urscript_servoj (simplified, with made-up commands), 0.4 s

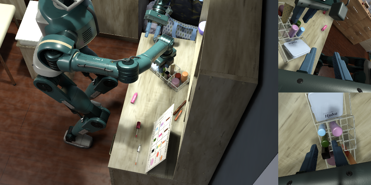R joints 98 10 -114 82 -79 68 -76, 483 -7 87, 1 1 -100, 58 81 2, 32. L joints 53 60 -61 109 -54 61 -36, 393 116 164, -13 -85 -50, -87 -15 48, 37. Torso joints 338. Base. Camera 556 -1139 1722, -9 51 -86, 98 18 1
right: servoj([1.7098, 0.1689, -1.9878, 1.4230, -1.3731, 1.1924, -1.3282])
right: rq_move(181)
left: servoj([0.9170, 1.0484, -1.0664, 1.9014, -0.9499, 1.0596, -0.6210])
left: rq_move(168)
set_torso([0.338])
set_base([0.000, 0.000, 0.0000])

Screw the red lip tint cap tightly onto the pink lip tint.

right: servoj([1.8360, 0.3775, -2.0844, 1.7645, -1.3929, 1.1215, -0.7555])
left: servoj([0.9178, 1.0487, -1.0660, 1.9016, -0.9495, 1.0602, -0.6202])
set_base([0.000, 0.000, 0.0002])
